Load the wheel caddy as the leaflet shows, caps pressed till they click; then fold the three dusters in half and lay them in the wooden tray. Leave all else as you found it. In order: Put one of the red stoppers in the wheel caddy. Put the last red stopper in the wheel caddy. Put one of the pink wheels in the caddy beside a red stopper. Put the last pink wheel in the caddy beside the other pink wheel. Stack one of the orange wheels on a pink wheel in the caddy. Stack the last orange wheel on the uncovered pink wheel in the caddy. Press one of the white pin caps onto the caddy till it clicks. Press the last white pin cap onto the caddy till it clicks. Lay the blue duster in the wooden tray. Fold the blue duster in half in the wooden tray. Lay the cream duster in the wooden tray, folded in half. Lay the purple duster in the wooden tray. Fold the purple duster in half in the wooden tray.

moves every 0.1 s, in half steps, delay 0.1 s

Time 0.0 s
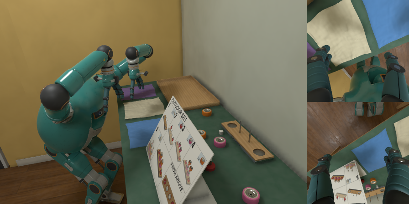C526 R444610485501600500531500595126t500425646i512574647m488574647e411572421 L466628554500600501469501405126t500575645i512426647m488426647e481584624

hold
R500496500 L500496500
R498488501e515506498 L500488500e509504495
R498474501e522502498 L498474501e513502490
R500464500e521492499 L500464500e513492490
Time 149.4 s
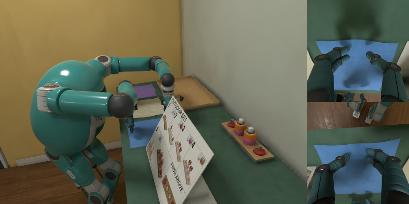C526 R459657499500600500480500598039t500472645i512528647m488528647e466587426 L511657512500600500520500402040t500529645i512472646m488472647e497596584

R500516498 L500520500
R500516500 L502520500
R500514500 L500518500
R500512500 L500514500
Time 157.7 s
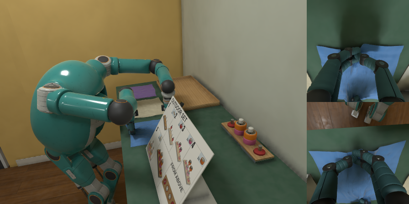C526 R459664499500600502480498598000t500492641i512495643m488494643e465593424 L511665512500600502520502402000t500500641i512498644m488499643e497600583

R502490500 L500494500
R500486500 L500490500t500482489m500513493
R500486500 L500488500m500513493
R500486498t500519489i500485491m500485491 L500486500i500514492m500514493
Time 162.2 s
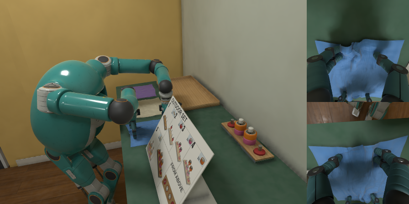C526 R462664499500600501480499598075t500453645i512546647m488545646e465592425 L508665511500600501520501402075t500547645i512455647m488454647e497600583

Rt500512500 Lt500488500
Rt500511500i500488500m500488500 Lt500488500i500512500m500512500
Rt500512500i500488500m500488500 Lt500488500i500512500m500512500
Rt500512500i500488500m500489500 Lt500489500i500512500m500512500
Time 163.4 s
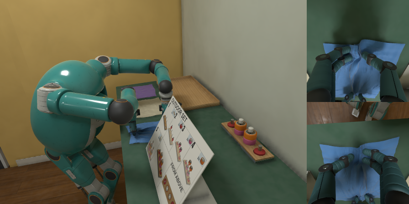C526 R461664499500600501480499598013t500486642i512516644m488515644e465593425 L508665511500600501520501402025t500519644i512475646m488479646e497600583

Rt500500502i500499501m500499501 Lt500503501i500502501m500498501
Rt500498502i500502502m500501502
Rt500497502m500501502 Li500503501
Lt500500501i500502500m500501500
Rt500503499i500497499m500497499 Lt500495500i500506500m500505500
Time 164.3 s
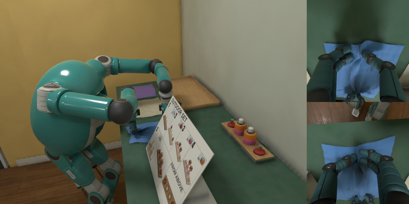C526 R461664499500600501480499598001t500491642i512510644m488509644e465593425 L508664511500600501520501402022t500518646i512477648m488482647e496600583

Rt500504499i500496499m500496499 Lt500487494i500514495m500511496
Rt500501500i500498500m500498500 Lt500484493i500515495m500513495
Rt500500501i500499501m500499500
Rt500498502i500500501m500500501 Lt500493498i500506499m500506498
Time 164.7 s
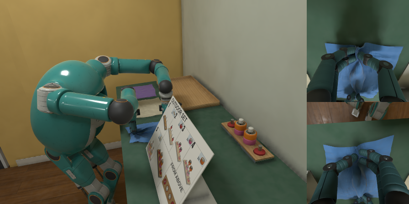C526 R461664499500600501480499598001t500491642i512510644m488509645e465593425 L508665511500600501520501402001t500507641i512488644m488490644e496600583

Rt500498502i500501501m500501501 Lt500495499i500505499m500505499
Lt500497500i500504500m500504500
Rt500499501 Lt500499500i500503500m500502500
Rt500498501i500501501 Lt500501501i500501501m500501501
Rm500501501
L500496498t500503501i500499500m500498500
L501492496t500509502i500495501m500493501
L502492490504500501500t500513502i500491501m500489501
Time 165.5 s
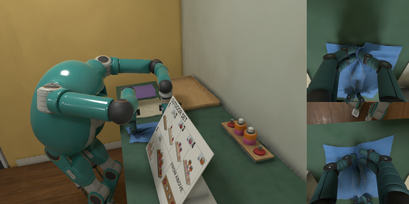C526 R461664499500600501480499598004t500489644i512511646m488510646e465593425 L508664511500600501520501402003t500509644i512488646m488490645e496600583

L502496488506500501500t500509502i500494501m500492501
L502498488t500509501i500492501m500491501
L502500490i500495500m500495500
L502500492t500507500i500492500m500493500
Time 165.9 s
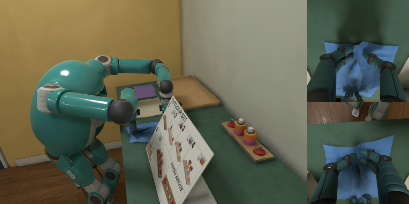C526 R461664499500600501480499598004t500489644i512511646m488510646e465593425 L509663508499600504520504402025t500521646i512480647m488480647e497599579

L501502494t500505500
L501504496i500496500
L500508498
L500508500
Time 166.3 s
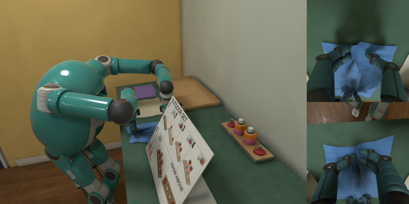C526 R461664499500600501480499598004t500489644i512511646m488510646e465593425 L509664507499600504520504402036t500527646i512474647m488474647e497600578

L500506500
L500504500
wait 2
L499504504t500499500i500503500m500502500
L499504506t500494499i500505499m500504499
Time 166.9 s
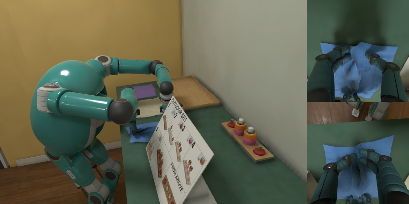C526 R461664499500600501480499598004t500489644i512511646m488510646e465593425 L509665507500600503520503402036t500527646i512473647m488474647e497600578

L499504506t500488497i500509498m500509498
L498504508t500482494i500513496m500512496
Lt500484495i500512497m500512497
L499500504i500510498m500509498
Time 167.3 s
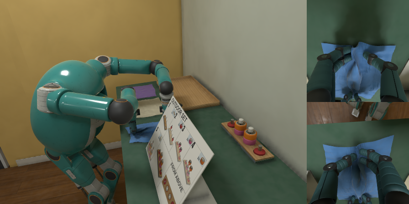C526 R461664499500600501480499598004t500489644i512511646m488510646e465593425 L509665508500600503520503402020t500518643i512480645m488481645e497600579

L499500506t500493499i500507499m500507499
L499500506t500495499i500506499m500506499
L501500506t500495499i500505499m500506499
L499502504t500495499i500506499m500506499
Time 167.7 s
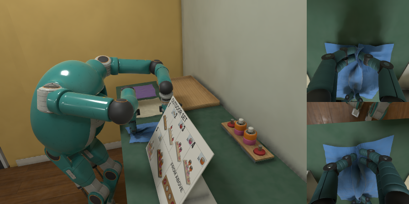C526 R461664499500600501480499598004t500489644i512511646m488510646e465593425 L508665509500600503520503402002t500508641i512489644m488489643e497600580

L500502502t500494499
Li500506499
Lt500496499i500505499m500505499
Lt500499501i500503500m500503500
Rt500500501m500499500
Rt500504499i500497499m500497499 Lt500495498i500506498m500506498
Rt500508497i500493498m500493498 Lt500494498i500507498m500507498
Rt500511495i500491497m500491496
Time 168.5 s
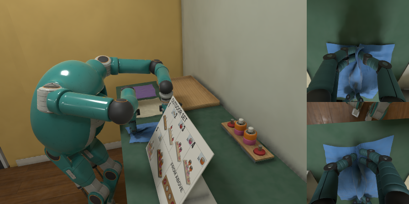C526 R461664499500600501480499598003t500489645i512511646m488509646e465593425 L508665510500600503520503402001t500508643i512489645m488490645e497600581

Rm500491496 Li500507498
Ri500491497 Lt500493497m500507497
Li500508497
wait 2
R500498498 L498500500
R500494498 L498494500
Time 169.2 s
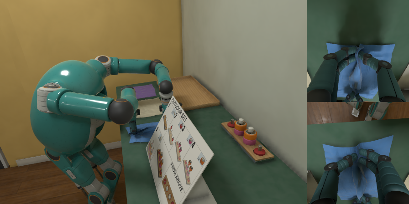C526 R461664499500600501480499598001t500491644i512510646m488508646e465593425 L508665510500600503520503402001t500508643i512490645m488490645e497600581

R500486498 L500486500498500500500
R500480500 L500480500496500499500
R502476500 L500476500
R500476500498500500500 L500476500498500500500
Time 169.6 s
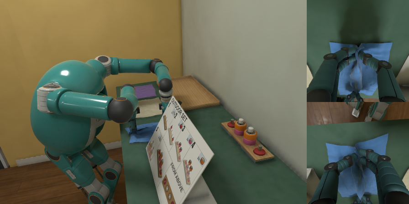C526 R461660499500600501480499598000t500491644i512508646m488508646e465591424 L508662510500600502520502402001t500508643i512490645m488491645e497599582

R500478500 L502478500496500499500
R500484502 L500484500
R500488500 L500488500
R500492500 L500492500
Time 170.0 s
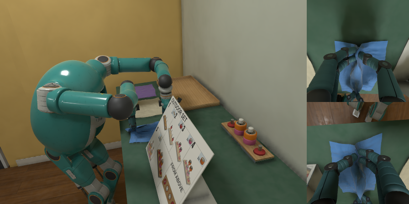C526 R461656499500600500480500598000t500491644i512508646m488508646e465588425 L508657510500600500520500402001t500508643i512490645m488491645e497597583

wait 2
R500500500
hold
R500498500 L500498500
R500492500 L500492500
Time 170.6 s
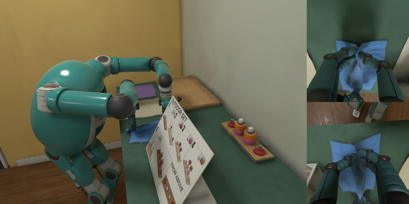C526 R462655499500600500480500598000t500491644i512508646m488508646e465587425 L508656510500600500520500402001t500508643i512490645m488491645e497596583

R500484500 L500484500
R502472500 L500472500
R502462500 L502460500
R504458501 L504456501
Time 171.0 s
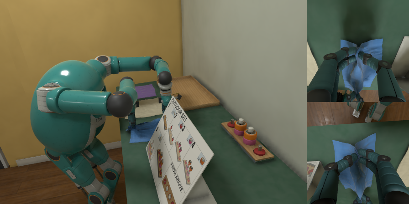C526 R462651499500600500480500598000t500491644i512508646m488508646e465585425 L508652510500600500520500402001t500508643i512490645m488491645e497595583

R504458499 L505460503
R504458501 L506460501
R504460501e498468502 L506458501
R506460501 L506458501
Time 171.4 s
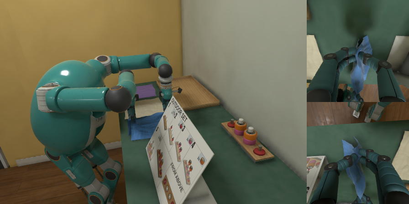C526 R462641499500600500480499598000t500491644i512508646m488508646e465580424 L510643510500600500520500402001t500508643i512490645m488491645e497590583

R508460502 L508460502
R512460502 L512460502
R512462502 L514460503
R514462503 L516462501
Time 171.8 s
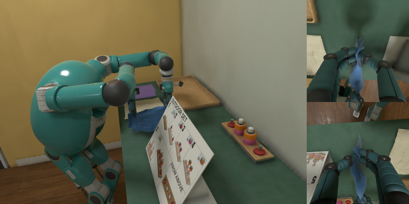C526 R464633499500600500480499598000t500491644i512508646m488508646e464574424 L512634511500600500520500402001t500508643i512490645m488491645e498586583

R518462504 L518462502
R515468505 L516468501
R513472505 L514472501
R510480502 L512480500
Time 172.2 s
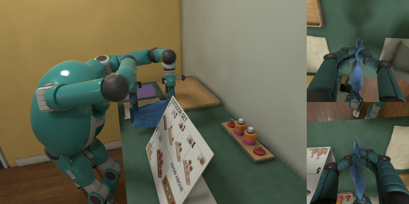C526 R467625500500600501480499598000t500491644i512508646m488508646e464570425 L515626511500600500520500402001t500508643i512490645m488491645e498582582

R508488502 L508488502
R504494501 L504494501
hold
hold
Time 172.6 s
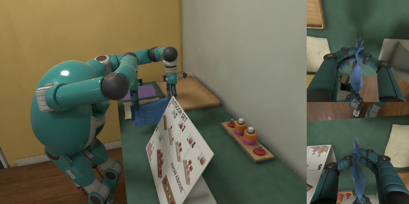C526 R469623501500600501480499598000t500491644i512508646m488508646e463568426 L517624511500600500520500402001t500508643i512490645m488491645e498580581

hold
hold
hold
hold
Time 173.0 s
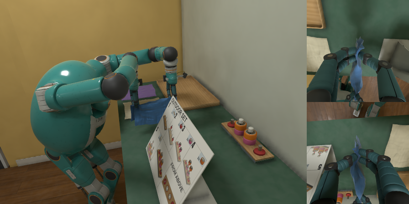C526 R469623500500600501480499598000t500491644i512508646m488508646e463568426 L517624511500600500520500402001t500508643i512490645m488491645e498580581

hold
hold
hold
hold
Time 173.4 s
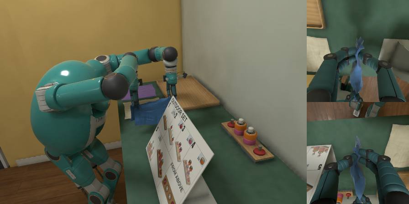C526 R469623500500600501480499598000t500491644i512508646m488508646e463568426 L517624511500600500520500402001t500508643i512490645m488491645e498580581

hold
hold
hold
hold
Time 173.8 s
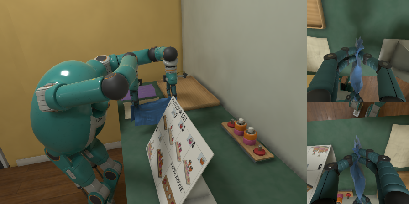C526 R469623500500600501480499598000t500491644i512508646m488508646e463568426 L517624511500600500520500402001t500508643i512490645m488491645e498580581

hold
hold
B500502500
B500505500
B499510500
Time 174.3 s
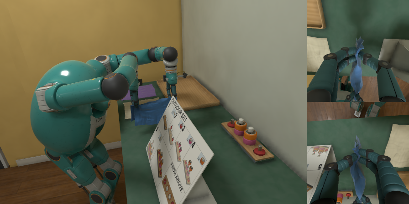C526 R469623500500600501480499598000t500491644i512508646m488508646e463568426 L517624511500600500520500402001t500508643i512490645m488491645e498580581

B499515500
B499520500
B498523500
B498527500
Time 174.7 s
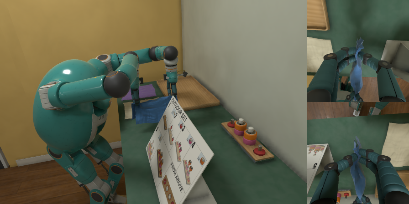C526 R470623506500600501480499598000t500491644i512508646m488508646e465568432 L518624517500600500520500402001t500508643i512490645m488491645e499580587

B498530500
B498533500
R502500502 B498535500
B498537500
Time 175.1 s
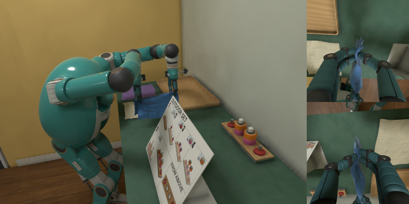C526 R472623519500600501480499598000t500491644i512508646m488508646e467568444 L520624530500600500520500402001t500508643i512490645m488491645e501580600

B497538500
B497538499
B497537499
B498536500
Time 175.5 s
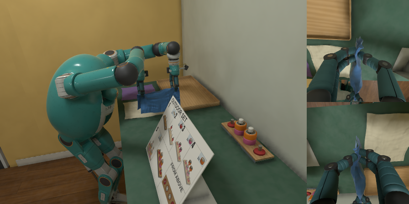C526 R475623533500600501480499598000t500491644i512508646m488508646e470568460 L523624544500600500520500402001t500508643i512490645m488491645e504580616

B498535500
B498533500
B498529500
B498526500
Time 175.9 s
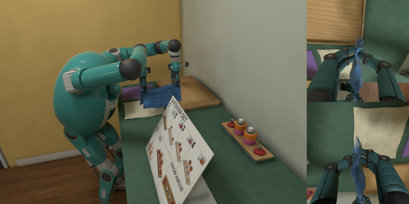C526 R478623550500600500480500598000t500491644i512508646m488508646e472568475 L526624561500600500520500402001t500508643i512490645m488491645e507580630

B498522500
B499518500
B499514500
B499510500
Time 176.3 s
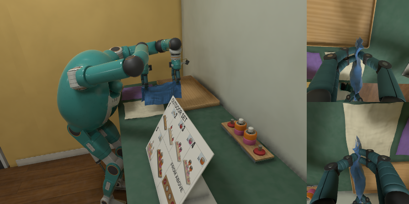C526 R479623559500600500480500598000t500491644i512508646m488508646e474568485 L527624570500600500520500402001t500508643i512490645m488491645e509580640

hold
hold
hold
hold
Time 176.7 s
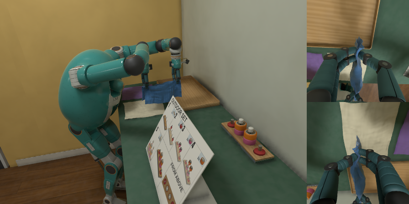C526 R480623562500600500480500598000t500491644i512508646m488508646e475568487 L528624573500600500520500402001t500508643i512490645m488491645e509580643

hold
hold
hold
hold
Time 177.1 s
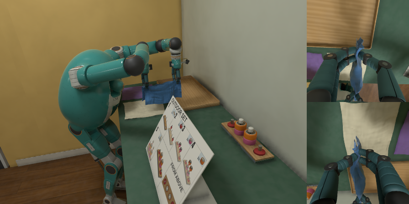C526 R480623562500600500480500598000t500491644i512508646m488508646e475568487 L528624573500600500520500402001t500508643i512490645m488491645e509580642

hold
hold
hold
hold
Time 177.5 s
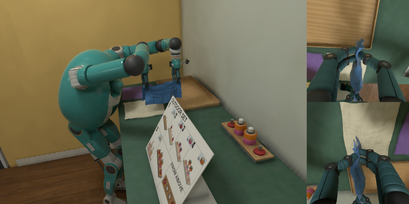C526 R480623562500600501480499598000t500491644i512508646m488508646e475568487 L528624573500600500520500402001t500508643i512490645m488491645e509580643

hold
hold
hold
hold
